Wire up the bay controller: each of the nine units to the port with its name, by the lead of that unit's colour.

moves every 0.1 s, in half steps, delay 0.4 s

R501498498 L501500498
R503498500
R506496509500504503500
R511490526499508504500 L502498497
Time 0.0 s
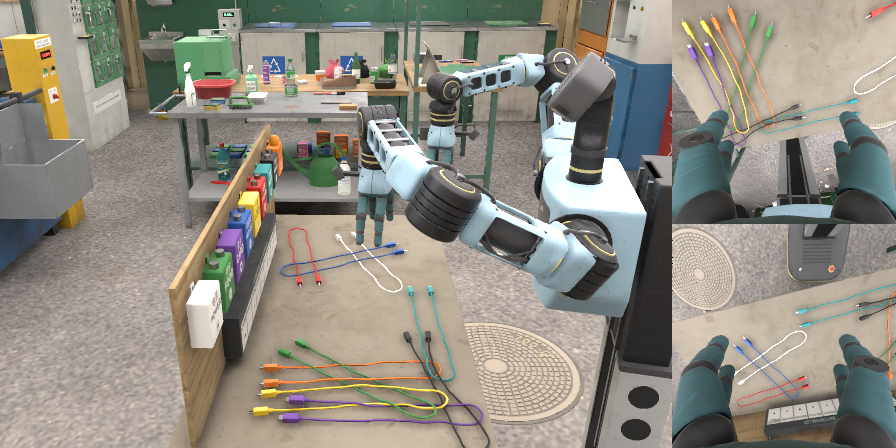C524 R565625606500600500474500404112t519434631i519566631m481566631r481434631e639565628 L520627533500600500526500596112t519566631i519434631m481434631r481566631e542586461

R518484546498514509500
R526480565497520510500
R533480580493526512500
R541484588490528513500
R546494589488528513500e568574536
R546508585483526512500e560590540
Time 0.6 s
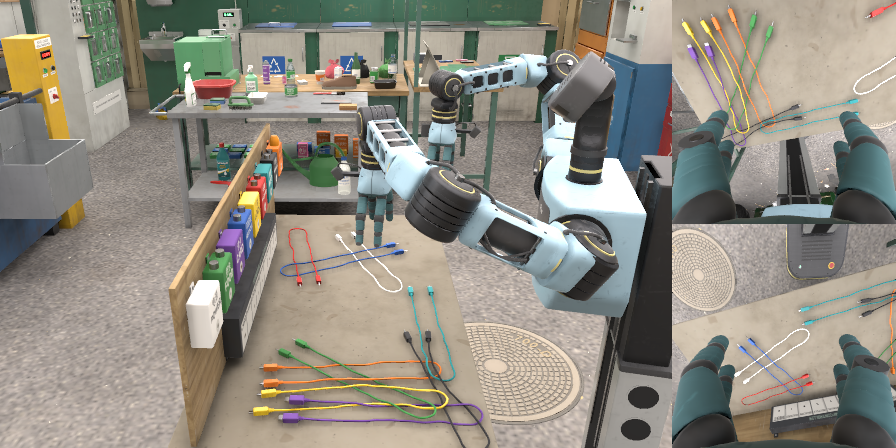C524 R567623612497600499468498405112t519434631i519566631m481566631r481434631e645569631 L520627533500600500526500596112t519566631i519434631m481434631r481566631e542586461

R542526574480520510500e546604545
R531540558480514507500e525612546
R516550539482506504500e502616547 L501500498
R497554520484498501500e475612546
R480554500488490496500e451606546
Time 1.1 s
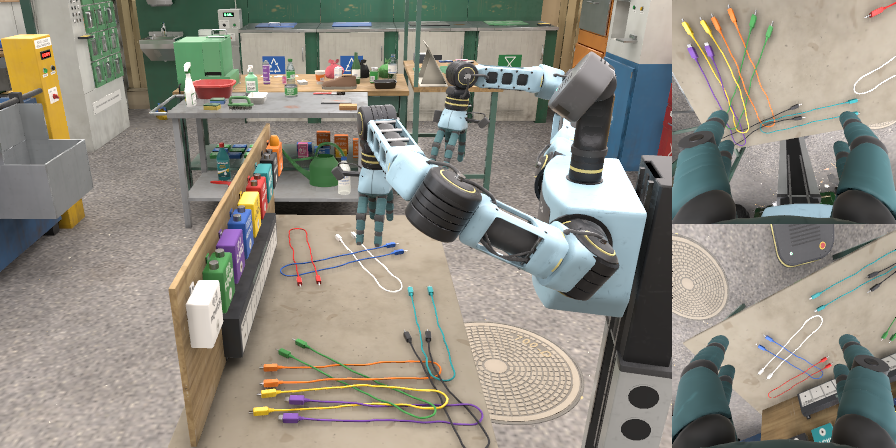C524 R575622630485598490451484414112t519434631i519566631m481566631r481434631e659586639 L520627533500600500526500596112t519566631i519434631m481434631r481566631e542586461

R465548484495482494500e429588542
R453538472503476492500
R448524466512474491500e404548525
R448512463517474490500e404524518 Le500498503
R452502464523476492500e410506510
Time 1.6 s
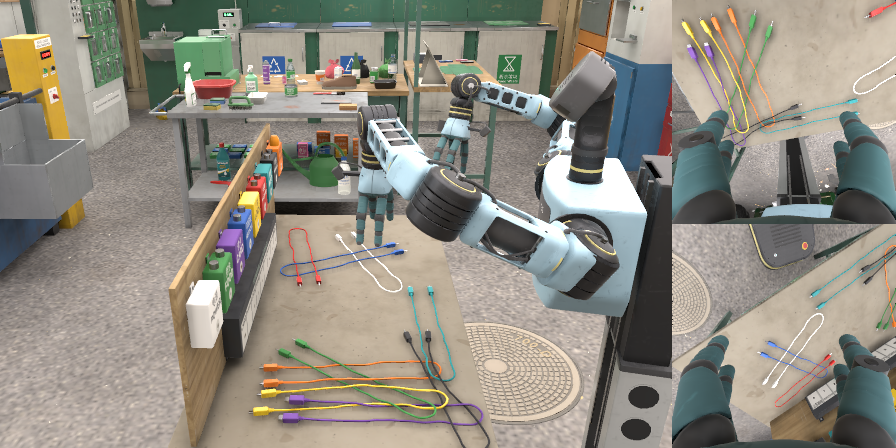C524 R575634637484596476452471417112t519434631i519566631m481566631r481434631e655609648 L520627533500600500526500596112t519566631i519434631m481434631r481566631e542586461

R458492469528478493500e418488503
R464486475528482493500e430478500
R472484481525488494500e444476498
R481486486521492496500e458476496
R487488490516494499500e472484497
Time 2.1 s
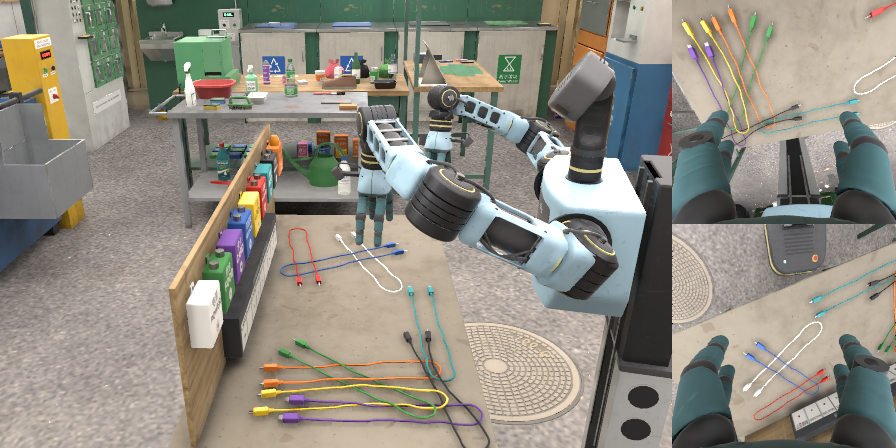C524 R565637631494598484466483408112t519434631i519566631m481566631r481434631e635615652 L520627533500600500526500596112t519566631i519434631m481434631r481566631e542586461

hold
hold
hold
R502498497500500500500
hold
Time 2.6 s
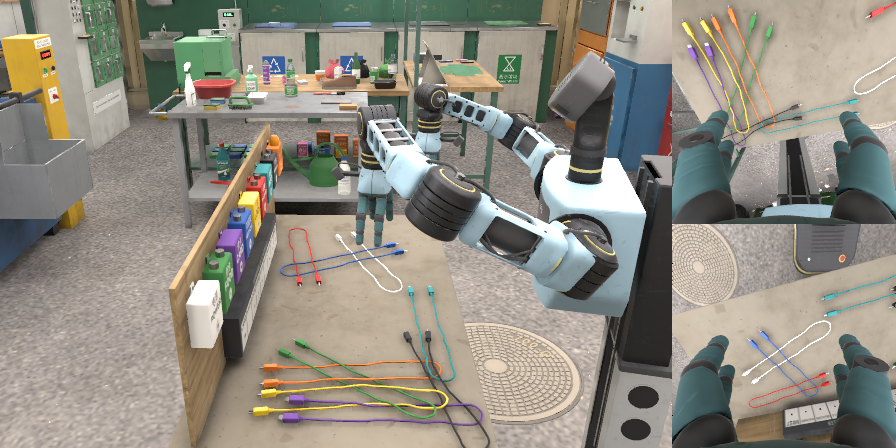C524 R560635628498600500473499404112t519434631i519566631m481566631r481434631e627610651 L520627533500600500526500596112t519566631i519434631m481434631r481566631e542586461

B500499500
B503495502
B508487505
B514478509
B519469513
B523462516
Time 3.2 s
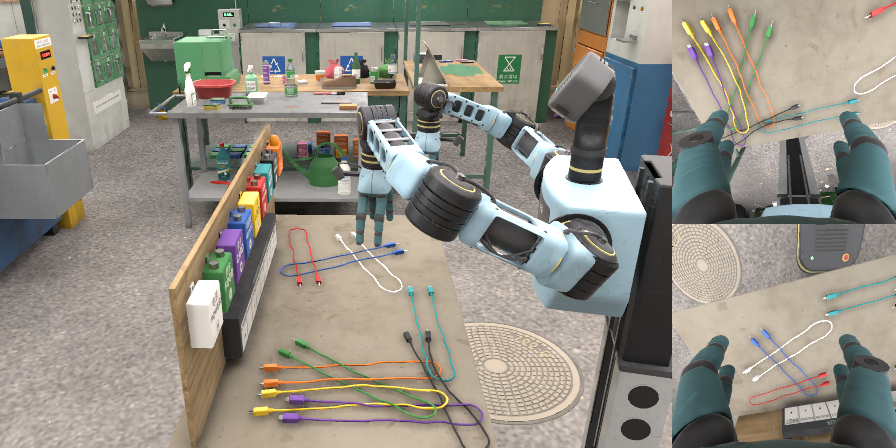C524 R559634628498600501474500404112t519434631i519566631m481566631r481434631e626610652 L520627534500600500526500597112t519566631i519434631m481434631r481566631e542586462

B527456518
B530451520
B533447522
B535444523
B536442524
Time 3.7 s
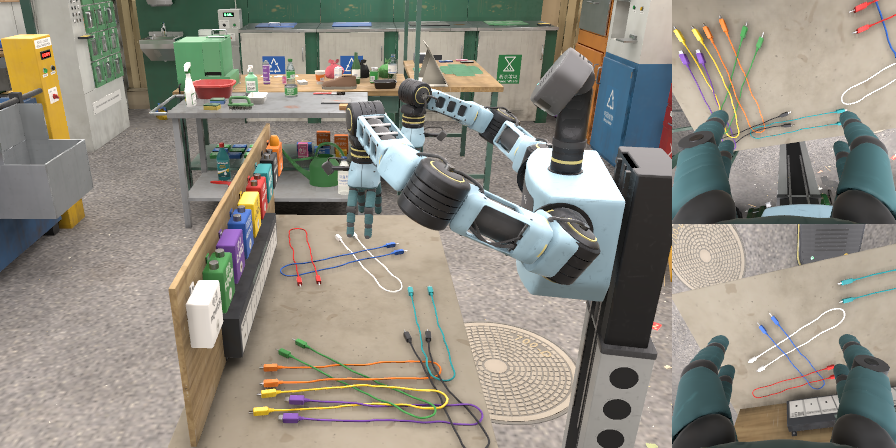C524 R546634646498600500479500402112t519434631i519566631m481566631r481434631e613610671 L512627550500600500520500598112t519566631i519434631m481434631r481566631e539586477

R500500500 B536442524
B535444523
B533447522
B530451520
B526456518
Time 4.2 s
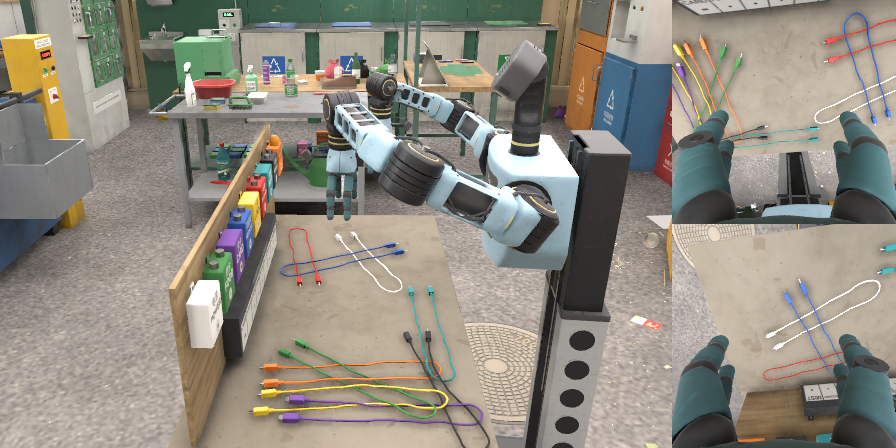C524 R526635671498600500487500401112t519434631i519566631m481566631r481434631e589610703 L501627571500600500512500599112t519566631i519434631m481434631r481566631e532586503

B523463516
B519470513
B513478509
B508487505
B503495502
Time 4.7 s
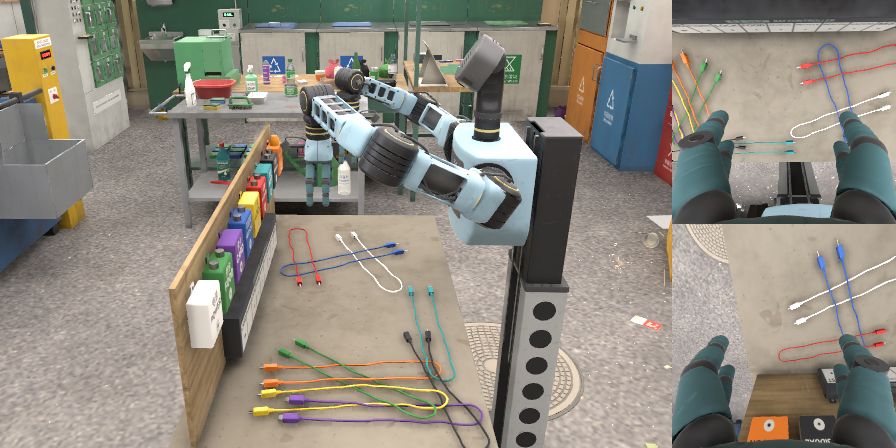C524 R507635691498600500495500400112t519434631i519566631m481566631r481434631e567610728 L488627590500600500505500600112t519566631i519434631m481434631r481566631e525586523

hold
hold
hold
hold
hold
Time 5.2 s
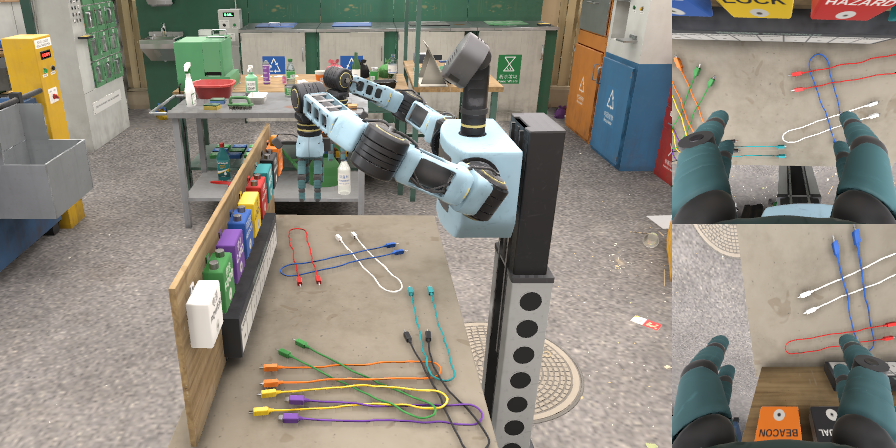C524 R502634695498600500496500400112t519434631i519566631m481566631r481434631e561610734 L485627594500600500503500600112t519566631i519434631m481434631r481566631e523586528

hold
hold
R504498495t500501500i500499500m500499500r500501500 Lt500499500i500501500m500501500r500499500
R500504490500496500500t500512500i500488500m500488500r500512500 L503500492500494500500t500488500i500512500m500512500r500488500
R496512479500488500500 L501502486500484500500
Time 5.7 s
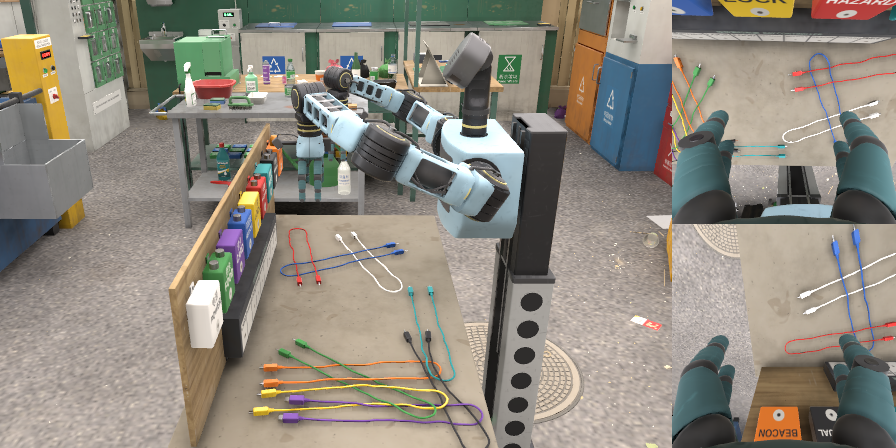C524 R501635696498600500496500400112t519434631i519566631m481566631r481434631e561610734 L485627595500600500503500600112t519566631i519434631m481434631r481566631e523586529

R488526453500474500500t500511500i500489500m500489500r500511500 L502502467500466500500t500489500i500511500m500511500r500489500
R479540424500460500500t500511499i500490499m500490499r500510499 L504504448500446500500t500489500i500511500m500511500r500489500
R471556396500446500500t500511500i500489500m500489500r500511500 L508506429500422500500t500489500i500511500m500511500r500489500
R464568375500436500500t500511500i500489500m500489500r500511500 L509508414501406498500t500489500i500511500m500511500r500489500
R461576366500430500500t500512500i500489500m500489500r500511500 L513508410501396498500t500489500i500511500m500511500r500489500
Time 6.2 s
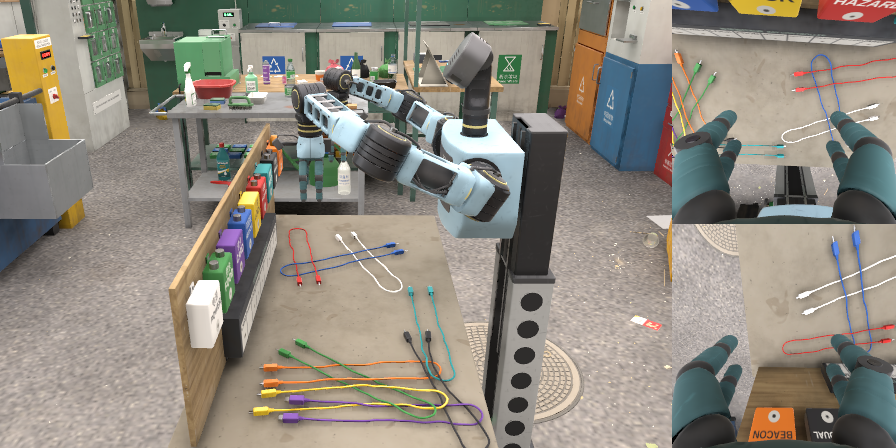C524 R500637693498600500503500400092t519446631i519554632m481554632r481446632e559610733 L485627593500600500494500600093t519554631i519445631m481445631r481555631e524586527

R459578362499428502500t500512500i500489500m500489500r500511500 L514506408501392498500t500489500i500511500m500511500r500489500e546500435
R457580360499426502500t500512500i500489500m500489500r500511500 L517508410500390500500t500489500i500511500m500511500r500489500
R456578359499426502500t500512500i500488500m500488500r500512500e408518413 L520508413498390499500t500488500i500511500m500511500r500488500
R455578361499426502500t500505500i500488500m500488500r500512500 L522508414498392499500t500493500i500512500m500512500r500488500
R453578360499426502500t500505500i500494500m500494500r500505500 L522508417501392498500t500494499i500505499m500505499r500495499
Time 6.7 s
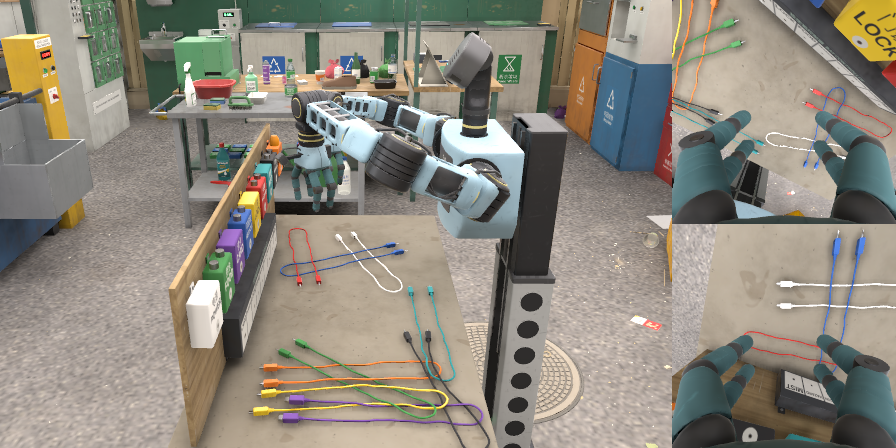C524 R491653664499600499552500415055t519466631i519537631m481537631r481463631e542613724 L487629573500600501427499568056t519535631i519462632m481462632r481538632e531587513

R451580358498426503500i500494500m500494500r500506500 L522508421501390498500i500506499m500506499r500494499
R451580358498426503500t500508498i500489497m500489497r500511497 L522508424501390498500t500495499i500506499m500506499r500494499e548516456
R454582368498426503500t500501499i500498499m500498499r500502499 L522508427498390499500t500489497i500518495m500518495r500482495
R459582382498428503500t500499500i500501500m500501500r500501500 L522508431498392499500t500496500i500507499m500507499r500494499
R467578410498436503500i500503501m500503501r500498501 L521508436498390499500t500503501i500497501m500497501r500503501
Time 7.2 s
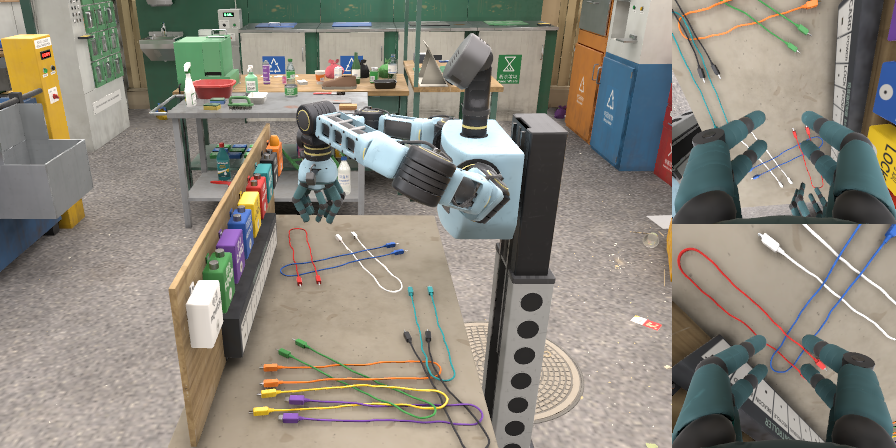C524 R482668637501600499587499450034t519476631i519526632m481526632r481474632e523618702 L491631557500600502400499501035t519525631i519473631m481473631r481526631e543590500

R476568439499446504500t500499501 L518506439500390500500
R486550469499462504500 L517506440500392500500
R493530490499476504500 L515506444500396500500e534522478
R499516502 L512506451498408499500
L509504462498422499500
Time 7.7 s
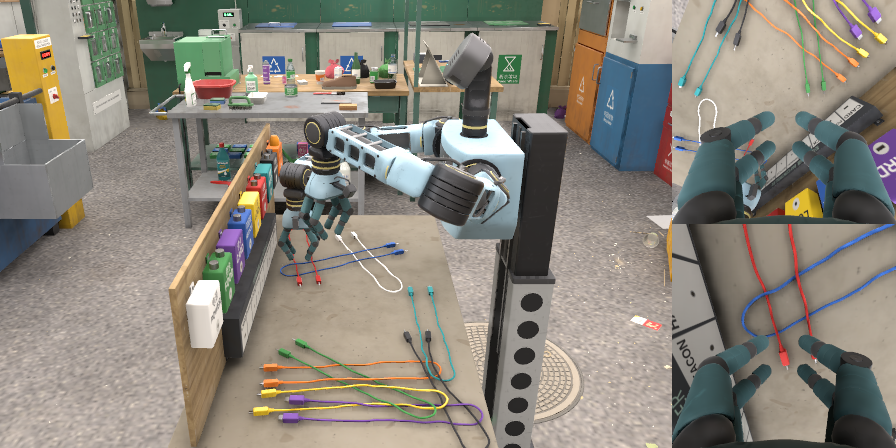C524 R474686613501600499600499498030t519477631i519523631m481523631r481477631e516625678 L495633541498600502432500427026t519522631i519479630m481479630r481521630e553595492

L504504475500446500500
L504502485500468500500
L502500494
R502498501 L503498500498494499500
hold
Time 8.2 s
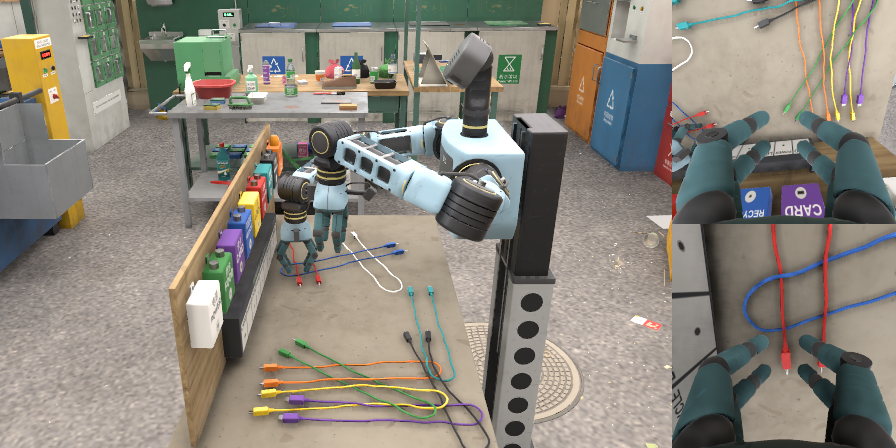C524 R473690611500600498600500509031t519477631i519523631m481523631r481477631e516627676 L497634531498600501490501400030t519523631i519477631m481477631r481523631e559600488

hold
hold
hold
hold
R503498502 L505498504
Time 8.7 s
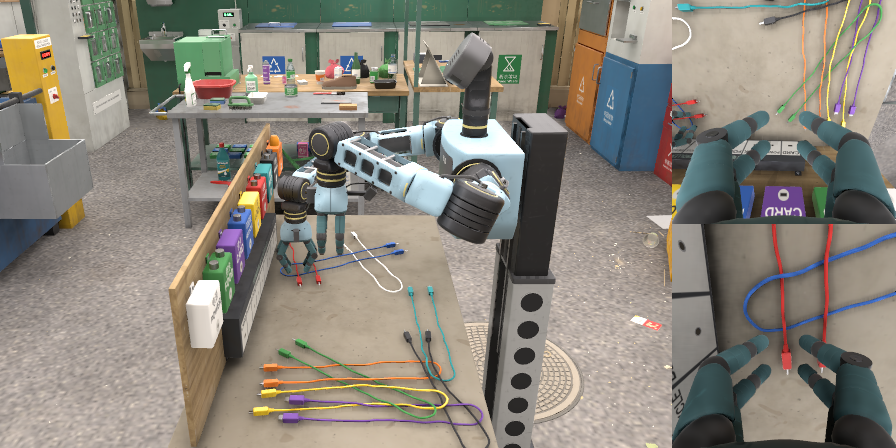C524 R473690611500600498600501509031t519477631i519523631m481523631r481477631e516627676 L497635530498600500497500400030t519523631i519477631m481477631r481523631e559600488

R505498504
hold
hold
L503498502
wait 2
R503494502 L503494502
R503482502e500484497 L503482502e500482500
R502466501e500468497 L503466502e500464500
R502448501e500452497 L503448502e499450502
R503438502e500448497 L503438502e498446503
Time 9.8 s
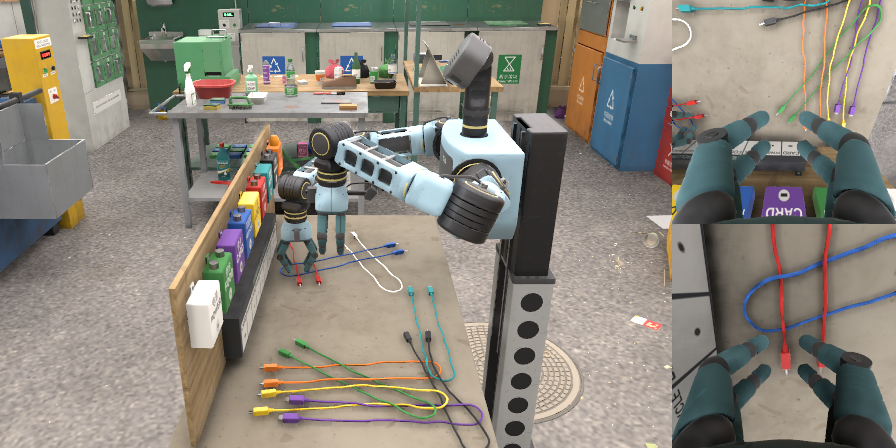C524 R473690612500600498600500509031t519477631i519523631m481523631r481477631e516627676 L497634530498600500497500400030t519523631i519477631m481477631r481523631e559600488

R503440502e498448499 L503440502e496448502
R502448504e500452497 L500448503e497450500
R502450501e500450497 L502450501e497448500
R502448501e500450497 L502448501e500446500
R502450501e500450497 L503448502e500448500
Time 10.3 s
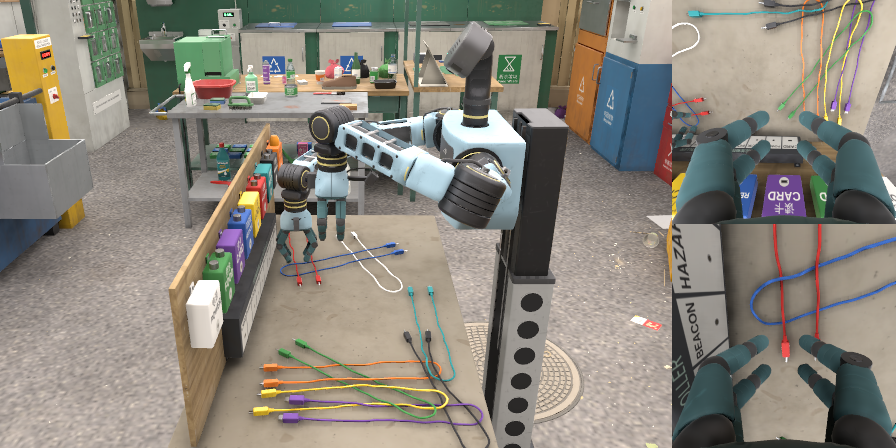C524 R473679612500600498600501509031t519477631i519523631m481523631r481477631e516618676 L498624530498600500497500400030t519523631i519477631m481477631r481523631e559591488

R503456502e500454497 L503454502e500452500
R503470502e501464496 L503468502e501462498
hold
hold
hold
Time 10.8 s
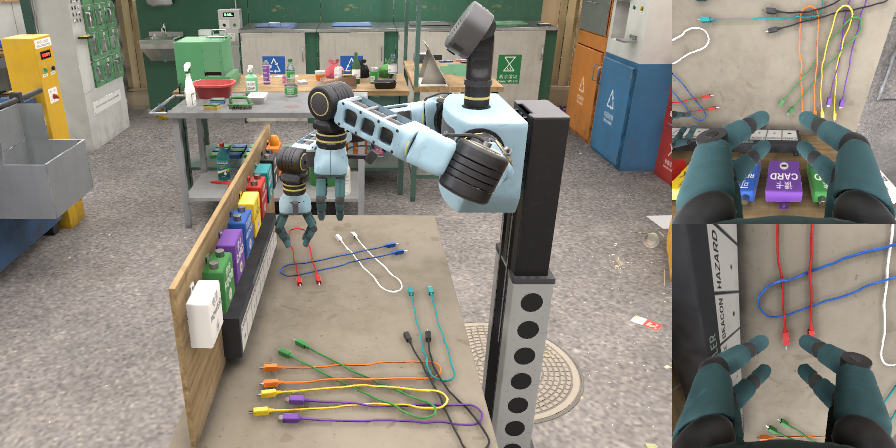C524 R473669612500600498600501509031t519477631i519523631m481523631r481477631e516607676 L497613530498600500497500400030t519523631i519477631m481477631r481523631e559580488

hold
hold
R503508502500498500500
R503524502
R505558504498496499500
R505586504498494499500
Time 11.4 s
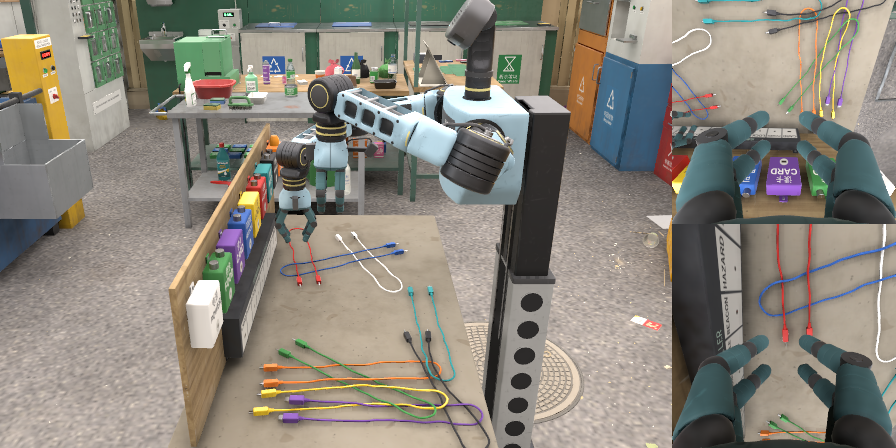C524 R473667612500600498600500509031t519477631i519523631m481523631r481477631e516604676 L497612530498600500497500400030t519523631i519477631m481477631r481523631e559577488

R505600504498492499500
R505594504
R503570502499496502500
R503542502499496502500
hold
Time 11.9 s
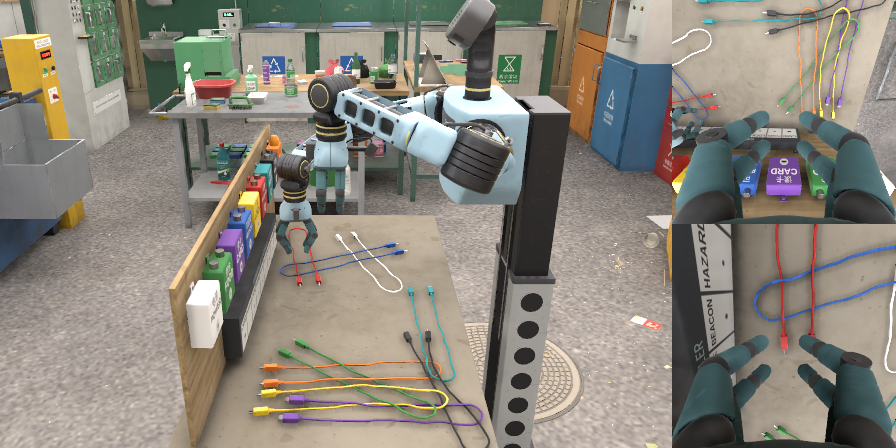C524 R473680612501600498599499512031t519477631i519523631m481523631r481477631e517610674 L497612530498600500497500400030t519523631i519477631m481477631r481523631e559577488

hold
hold
hold
R503518500t500506500i500495500m500495500r500505500
R504536498
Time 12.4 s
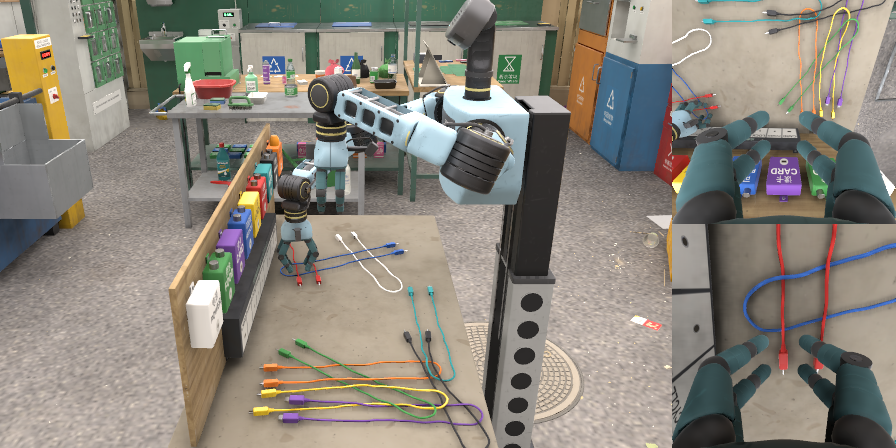C524 R473690612501600498599500515031t519477631i519523631m481523631r481477631e518615672 L497612530498600500497500400030t519523631i519477631m481477631r481523631e559577488

R504542498t500506500i500495500m500495500r500505500
R503536500t500506500i500495500m500495500r500505500
R502522501t500506500i500495500m500495500r500505500
R502510501t500506500i500495500m500495500r500505500
Rt500500499i500495500m500495500r500505500
Rt500499500i500495500m500495500r500505500
